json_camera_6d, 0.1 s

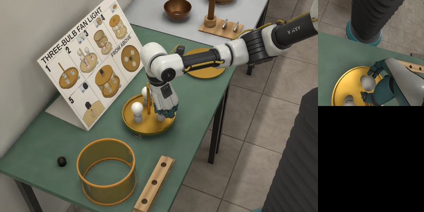R 8 -6 1361, -27 30 91, 60 79 -8, 44, tips 16 17 125, 24 76 125, 6 75 125, -10 40 62, -21 40 55. Base. Camera 1115, -1 -66 -75
{"arm": {"position": [0.008, -0.006, 1.361], "rotation": [0.749, -0.528, 0.400, 0.603, 0.793, -0.084], "gripper": 0.044, "thumb": [0.016, 0.017, 0.125], "index": [0.024, 0.076, 0.125], "middle": [0.006, 0.075, 0.125], "ring": [-0.010, 0.040, 0.062], "little": [-0.021, 0.040, 0.055]}, "base": [0.000, 0.000, 0.000]}

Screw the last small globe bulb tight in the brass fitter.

{"arm": {"position": [0.008, -0.007, 1.362], "rotation": [0.397, -0.719, 0.570, 0.825, 0.552, 0.122], "gripper": 0.043, "thumb": [0.016, 0.017, 0.125], "index": [0.024, 0.076, 0.125], "middle": [0.006, 0.075, 0.125], "ring": [-0.010, 0.040, 0.064], "little": [-0.021, 0.039, 0.058]}, "base": [0.000, 0.000, 0.000]}
